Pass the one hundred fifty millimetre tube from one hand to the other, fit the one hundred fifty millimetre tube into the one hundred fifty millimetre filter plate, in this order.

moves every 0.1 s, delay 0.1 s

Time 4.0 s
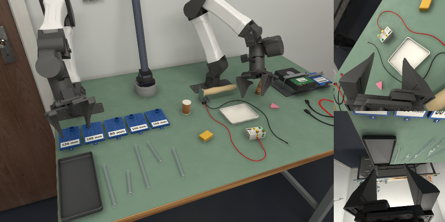C538 R432628386531578445584505555075 L581630442500573432427547550075

hold
R504502498501501500500
R510505495502503500488
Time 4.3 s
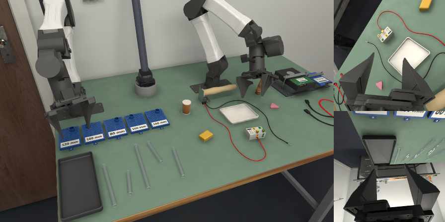C538 R433628386531578446584504554075 L581630442500573432427547550075

R521511489503506500500
R533516483505510500466
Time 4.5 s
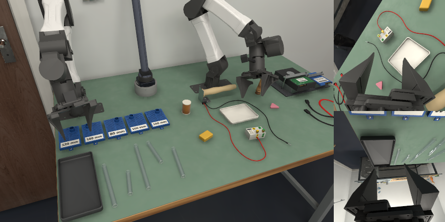C538 R436631384529579446586503551063 L581630442500573432427547550075

R539521480506511501500
R538525480506511501486
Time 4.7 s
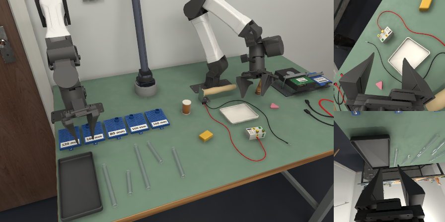C538 R444635380525582448590501544039 L581630442500573432427547550075

R528524486504508500500
R516521491502504500500
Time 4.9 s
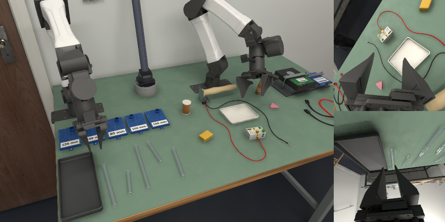C538 R450640377521583449592500538027 L581630442501573432427547550075

R507514495
R503509498
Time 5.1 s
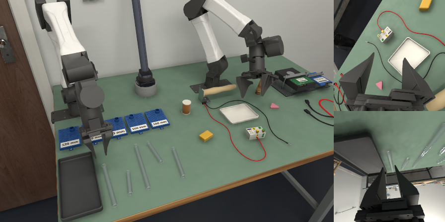C538 R452643376521583449593500538027 L581630442500573432427547550075

hold
hold
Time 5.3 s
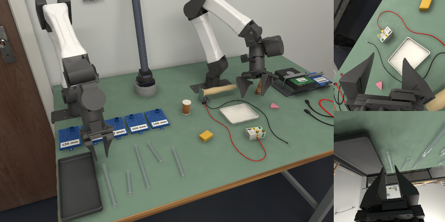C538 R452643376521583449593500538027 L581630442500573432427547550075

hold
R501506499500501501500
R502511498500502501500
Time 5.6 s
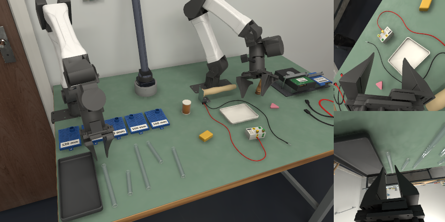C538 R452643376521583449593500538027 L581630442500573432427547550075

R503517497500503500500
R503521497499503500500
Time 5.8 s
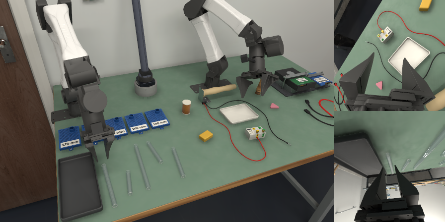C538 R453646375520583448593500536027 L581630442500573432427547550075

R503520497
R502517497
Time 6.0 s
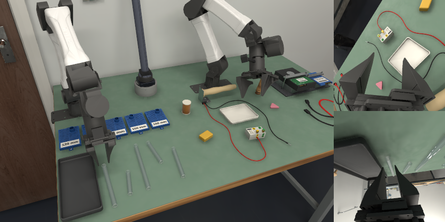C538 R453650374519583447594501534027 L581630442500573432427547550075

R501511497
R501507499
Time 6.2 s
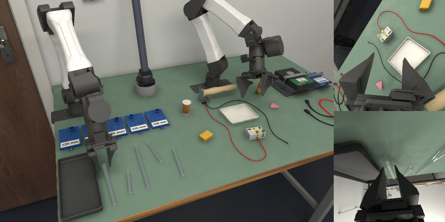C538 R453653373519583447594501534027 L581630442500573432427547550075

hold
hold
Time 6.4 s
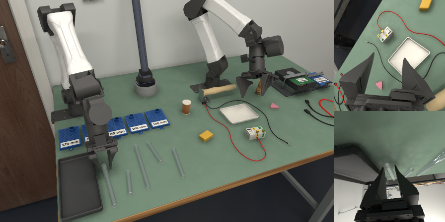C538 R454653373519583447594501534027 L581630442500573432427547550075

hold
R500502501501500500472
hold
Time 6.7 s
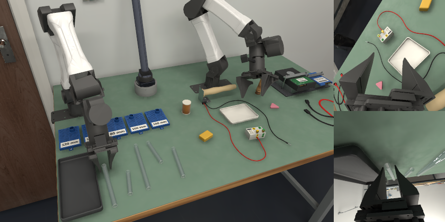C538 R454653373519583447594500534027 L581630442500573432427547550075

R500502501500500501500
hold
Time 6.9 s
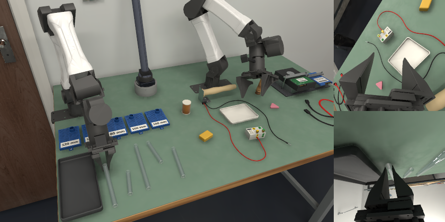C538 R454653373519583447594500534013 L581630442500573432427547550075

hold
hold
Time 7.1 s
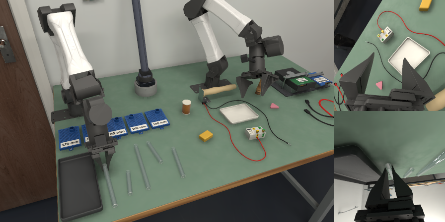C538 R454653373519583447594501534012 L581630442500573432427547550075

R499496501 L492499500499504499500
R500490501 L482497500497509498500
R502479504501499499500 L467494500495516497500
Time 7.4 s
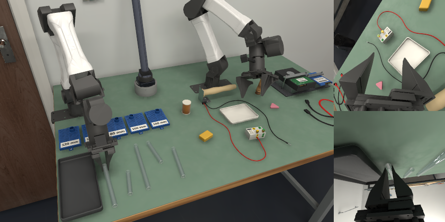C538 R453653374518583448594501534012 L579630442499573431430548552075

R504469507500498497500 L454491500494522496494
R508467520501494494500 L445490500492527495500
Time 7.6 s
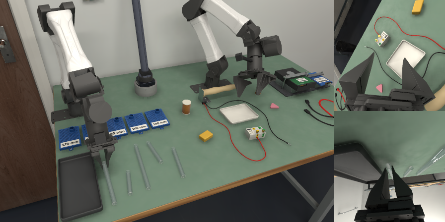C538 R454649375519584449594500535012 L572628442492570429438552559073

R510473534503491492500 L443490501492529495496
R512480547505488490500 L441490502492529495500
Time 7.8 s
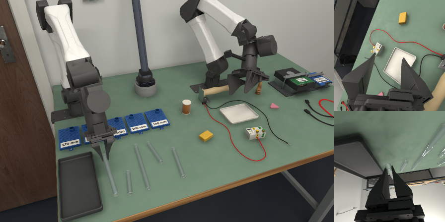C538 R456642379526583450592495539012 L561626442481567428452558566065

R514486555506487489500 L441489502492529495496
R513488559507486488500 L439489502491530494500
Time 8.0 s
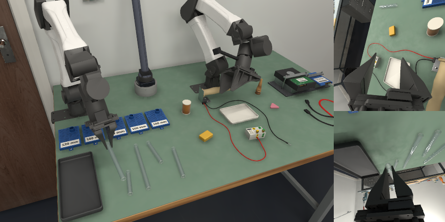C538 R458638389536582456587487547012 L549624442469564429468563571061

R513488558507486487500 L440489501491530494496
R512488558506485487500 L440490502491530494500
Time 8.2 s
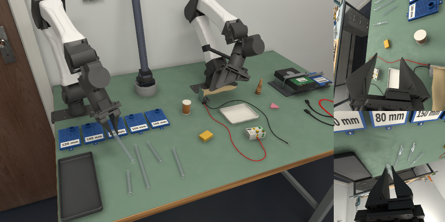C538 R461636400547580463581478554012 L537621442457561433485568572057

R512489558506485488500 L443490502492529494496
R512489559507485488500 L442489503491530494500
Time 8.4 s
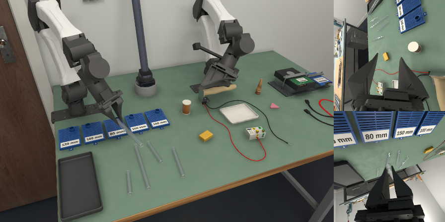C538 R464633412557577472573468561012 L525619443446559440502573569053

R511489559507486488500 L441488503491530494497
R510488557506486488500 L442491503492528494500
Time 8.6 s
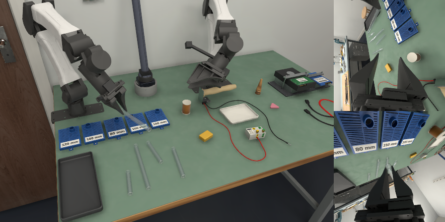C538 R467630423566572481563459566012 L513617443437558448519576562050

R510489553506487489500 L445495501492525495496
R509491544505489491500 L451503497494519496500
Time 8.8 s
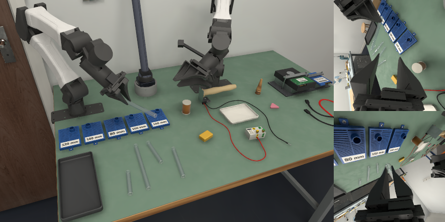C538 R469628434574567490553452570012 L502615443430558458533578553046

R507495532504492494500 L460510494497512497500
R504497518502495496500 L470513493498507498500
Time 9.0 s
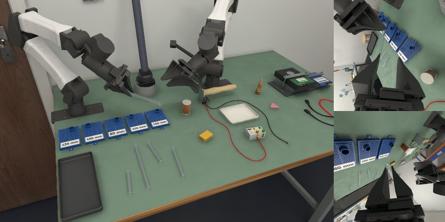C538 R471626442578563498545447572012 L493616443427558464540579546046

L481511494499503500500
R501500502 L490505496
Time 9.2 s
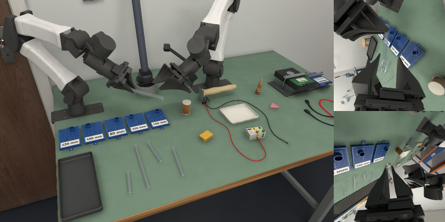C538 R472626445579561501542445572012 L487619441426558466543579543046

L495502498500500500500
hold
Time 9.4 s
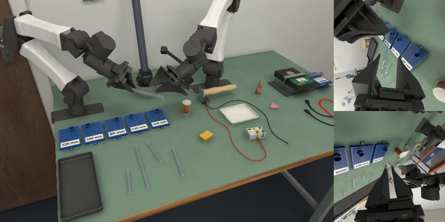C538 R472626445579561501542445572012 L486620441426558466542580543046

hold
hold
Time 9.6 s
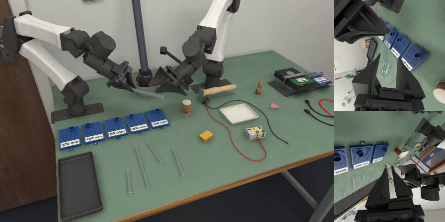C538 R472626445579561501542445572012 L486620441426558466542580543046

L494501497501499501500
L489502494502499503500
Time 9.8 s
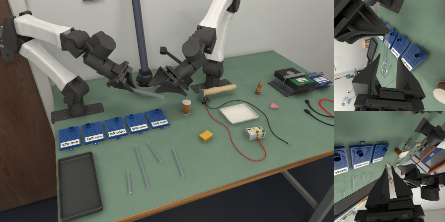C538 R472626445579561501542445572012 L485620441426558466542579544046

L484503492502498504500
L481504490502498505500
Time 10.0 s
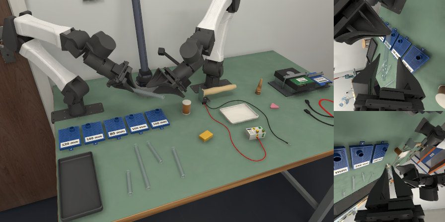C538 R472626445579561501542445572012 L482621439425557466539580546046

L483506491
L487508493
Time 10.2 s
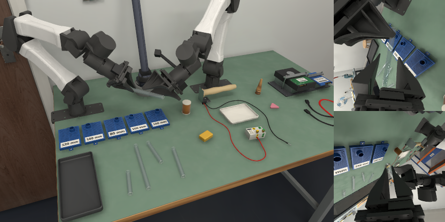C538 R472626445579561501542445572012 L479622437423555466537580547046

L491505496
L494502497500500501500
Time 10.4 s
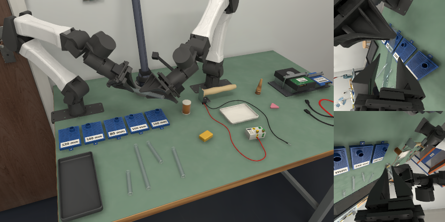C538 R472626445579561501542445572012 L477624437423555467537580547046

hold
hold
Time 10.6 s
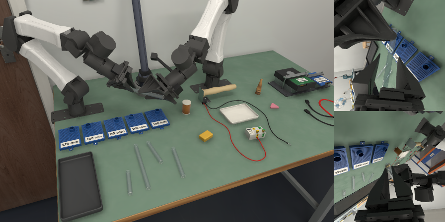C538 R472626445579561501542445572012 L477624436423554466536580547046

hold
L499499500500500500460
L499499500500500500460
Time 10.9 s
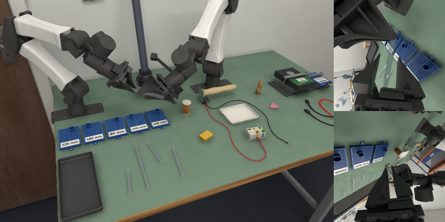C538 R472626445579561501542445572012 L476624436423554466536580547046

L499499499500500500460
hold
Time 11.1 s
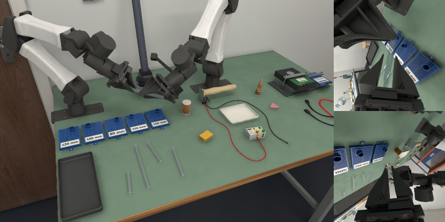C538 R472626445579561501542445572012 L477624436423555466536580547013

hold
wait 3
R500500500500500500529
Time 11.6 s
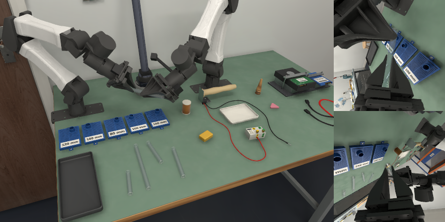C538 R472626445579561501542445572012 L477624436423555466536580547012

hold
hold
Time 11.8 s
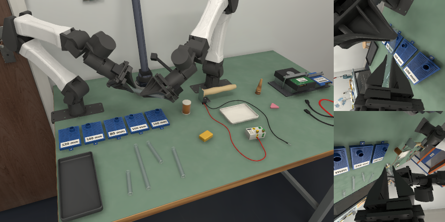C538 R472626445579561501542445572038 L477624436423555466536580547012

hold
R497499500
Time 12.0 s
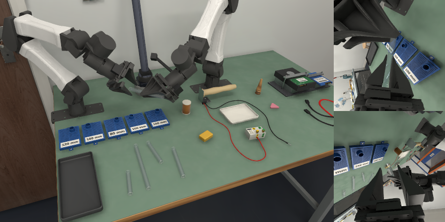C538 R472626445579561501542445572041 L477624436423555466536580547012

R492495500
R486490498500501501500 L498499499499500500500
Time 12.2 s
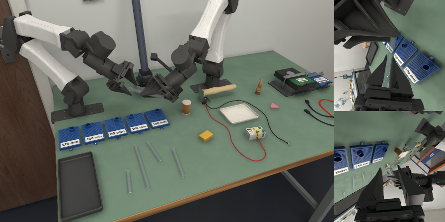C538 R470625445579561501542445572041 L477624436423555466536580547012

R480484494500504502500 L498498499497501499500
R478484488501508503500 L496497499492504496500
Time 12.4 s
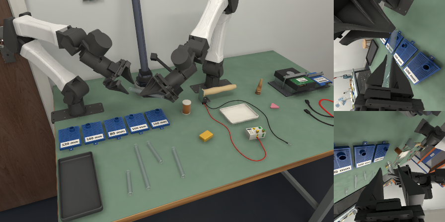C538 R467622444578562499544446571041 L476624436423555466537581546012

R480488481501513505500 L494497499485509492500
R485493476502516507500 L492496499480512490500
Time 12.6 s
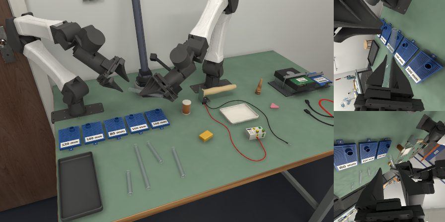C538 R462620440575565493552447567041 L475623436424555465543582536012

R487494474502518508500 L492496498476513488500
R488496472502519509500 L491497499474514486500
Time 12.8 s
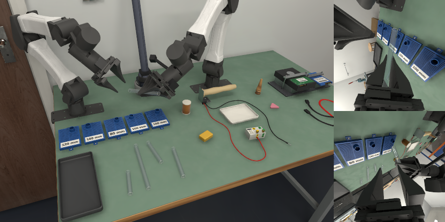C538 R460619435570570485563449559041 L474623436425555463552583518012

R487497471501519509500 L490498499474515486500
R486498471502519509500 L490497499474515486500
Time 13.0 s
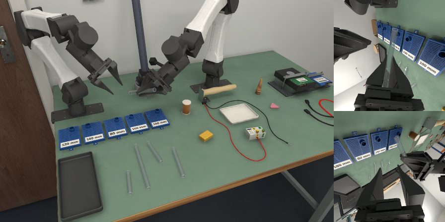C538 R457619430563574477573453550041 L472622436427555460561579497012

R486497472502519509500 L490497499474515486500
R488496474502517508500 L490496500473515486500
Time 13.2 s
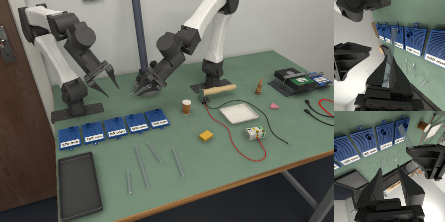C538 R454618424555578471581457539041 L470622436428555458567571477012

R490496478501514506500 L490496499473515486500
R493498484501510504500 L491497499474515486500
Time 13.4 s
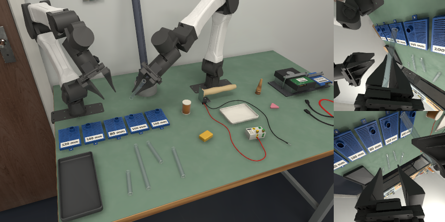C538 R452617420549580466587460530041 L468621436429554455570558458012

R496500491501505503500 L491496498474515486500
L490496498474515487500
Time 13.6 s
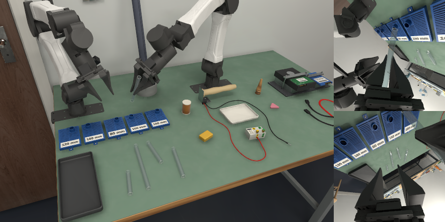C538 R452618418546582465589462527041 L467621436429553453570542442012

R499498499500501500500 L490496498474514487500
L491500499478512489500
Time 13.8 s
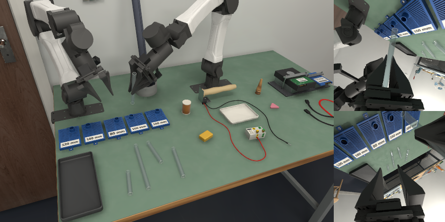C538 R451618418545582465589462526041 L465620435429551451566524429012

L493505499484509492500
L495510499491506496500
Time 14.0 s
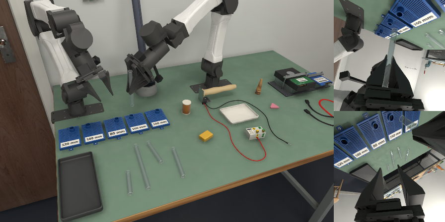C538 R451618418545582465589462526041 L464621435429549450562511423012

L498513500496503498500
L499511500
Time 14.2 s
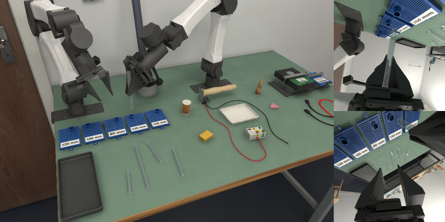C538 R451618418545582465589462526041 L463623435428548450561508421012

L499507500
L499503500
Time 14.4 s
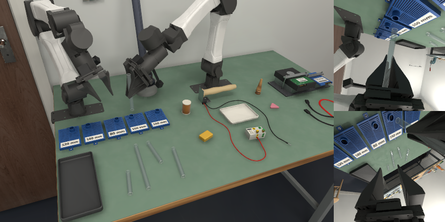C538 R451618418545582465589462526041 L463625435428549450561508421012

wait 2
L500502501
hold
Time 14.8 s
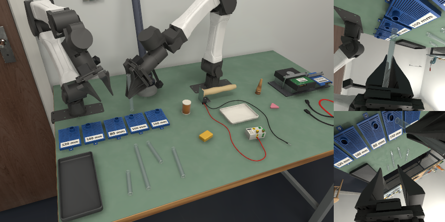C538 R451618418545582465589462526041 L463625435428548450561508421012

hold
hold
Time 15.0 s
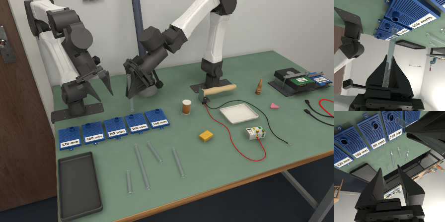C538 R451618418545582465589462526041 L463625435428549450561508421012

L499504500499500500500
L498507501
L498510501499500501500
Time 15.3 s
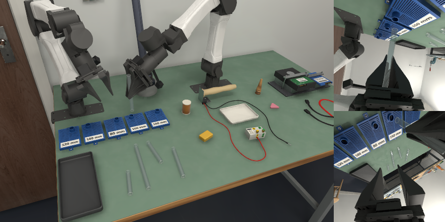C538 R451618418545582465589462526041 L463626435428548449561507421012

L498511500499500501500
L499511500
